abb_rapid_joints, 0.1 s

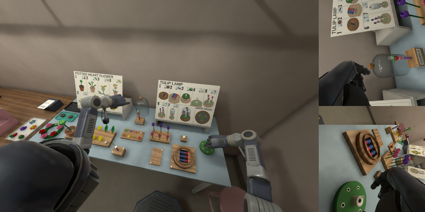R joints 31 34 -29 55 59 -89 -131, 526 -199 875, 37 16 -92, -39 92 1, 33, tips 15 13 124, 15 79 125, 6 44 74, -9 40 66, -21 39 60. L joints 78 37 -52 95 51 -67 -77, 521 449 1055, 46 44 -77, -69 72 0, 72, tips 15 12 123, 16 -105 124, 6 -44 75, -10 -40 66, -22 -39 60. Torso joints 708. Base. Camera 111 27 1572, 67 22 -71, 32 -95 0
T_ROB_R: MoveAbsJ [30.9,34.2,-28.6,55.5,58.9,-89.4,-130.5], vmax, fine, tool0;
T_ROB_R: g_MoveTo 33.1;
T_ROB_R: Set_thumb [15.0,13.5,124.5];
T_ROB_R: Set_index [14.7,79.5,125.3];
T_ROB_R: Set_middle [6.2,43.7,74.1];
T_ROB_R: Set_ring [-9.5,39.9,65.8];
T_ROB_R: Set_little [-21.2,38.8,59.9];
T_ROB_L: MoveAbsJ [78.2,36.6,-52.1,94.9,51.4,-67.3,-76.9], vmax, fine, tool0;
T_ROB_L: g_MoveTo 71.9;
T_ROB_L: Set_thumb [15.1,12.3,123.0];
T_ROB_L: Set_index [15.6,-105.5,123.8];
T_ROB_L: Set_middle [5.9,-43.9,74.7];
T_ROB_L: Set_ring [-10.1,-39.8,66.3];
T_ROB_L: Set_little [-21.5,-39.0,59.6];
Set_torso [708.5];
Set_base [0.0,0.0,0.0];

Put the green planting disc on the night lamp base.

T_ROB_R: MoveAbsJ [30.6,34.4,-28.6,54.8,58.9,-89.1,-130.7], vmax, fine, tool0;
T_ROB_R: g_MoveTo 31.9;
T_ROB_R: Set_thumb [15.1,16.5,124.5];
T_ROB_R: Set_index [14.7,77.0,125.3];
T_ROB_R: Set_middle [6.3,43.8,73.7];
T_ROB_R: Set_ring [-9.5,39.9,65.1];
T_ROB_R: Set_little [-21.2,38.7,59.5];
T_ROB_L: Set_thumb [15.0,11.9,123.1];
T_ROB_L: Set_index [15.8,-105.6,124.2];
T_ROB_L: Set_middle [5.9,-43.9,74.6];
T_ROB_L: Set_ring [-10.2,-39.9,66.3];
T_ROB_L: Set_little [-21.0,-39.3,59.2];
Set_base [-0.1,-0.1,0.0];
